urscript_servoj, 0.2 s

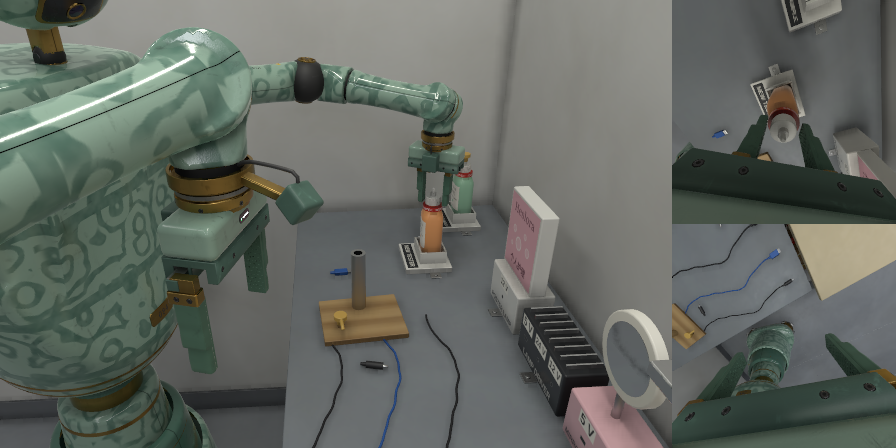R joints 118 52 -91 120 -112 120 -152, 400 -216 344, 0 0 -100, 0 -100 0, 110. L joints 91 59 -92 66 120 -98 -68, 538 492 161, -1 1 -100, 96 -26 -1, 45. Torso joints 316. Base. Camera 599 -565 637, -23 86 -46, 97 25 -3
servoj([2.0652, 0.9125, -1.5885, 2.0915, -1.9598, 2.0876, -2.6548]) # right
rq_move(0) # right
servoj([1.5921, 1.0346, -1.6074, 1.1518, 2.0897, -1.7154, -1.1941]) # left
rq_move(151) # left
set_torso([0.316])
set_base([0.000, 0.000, 0.0000])

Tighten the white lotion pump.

servoj([1.6102, 1.0310, -1.6390, 1.1439, 2.1045, -1.7040, -0.7508]) # left
set_base([0.000, 0.000, 0.0001])
